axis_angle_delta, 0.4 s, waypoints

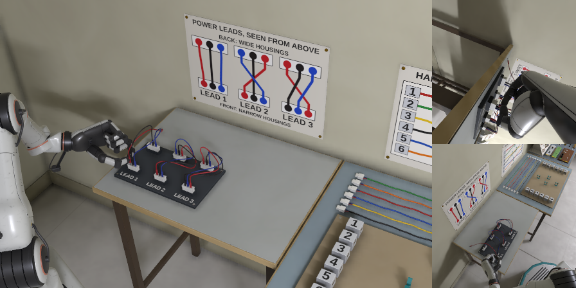R 526 276 839, 37 -88 -30, 93 38 1, 0, tips 25 55 155, 27 74 157, 9 64 89, -14 61 79, -31 59 72. Base. Camera -66 -1007 2030, 45 62 -64, 78 -62 -6

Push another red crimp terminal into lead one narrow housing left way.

position: -0.2 -0.1 -0.3; rotation: 0.24 -0.97 0.01 1.7; gripper: 0.1; thumb: 0.4 2.2 -1.3; index: 0.3 -2.0 -1.3; middle: 0.0 0.0 0.0; ring: 0.0 0.0 -0.1; little: 0.1 0.0 0.0
base: 0.1 0.0 0.0
